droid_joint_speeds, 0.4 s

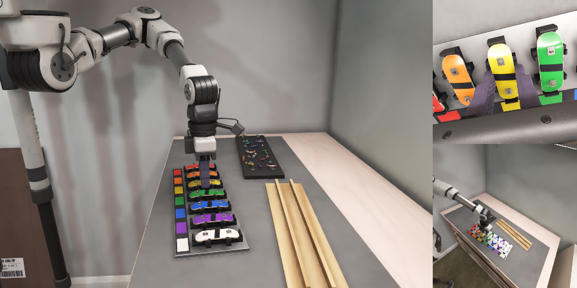R joints -60 106 109 135 92 65 -72, 573 -15 37, 0 0 -100, -1 -100 0, 27. Torso joints 608. Base. Camera 500 -749 375, 13 94 -31, 99 -15 -2

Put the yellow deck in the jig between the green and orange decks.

[-0.01, 0.01, -0.01, 0.01, -0.01, 0.00, 0.00, 0.64, 0.000, 0.000, 0.000, 0.000]
